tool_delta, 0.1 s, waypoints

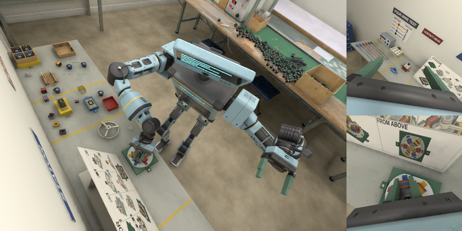R 29 920 359, -20 84 -51, -94 0 35, 25. L 503 580 184, -43 32 -84, -90 -22 38, 110. Base. Camera 968, 19 79 58, 97 -23 0

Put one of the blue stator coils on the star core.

R500500500500500500510 L500500500 B500501500
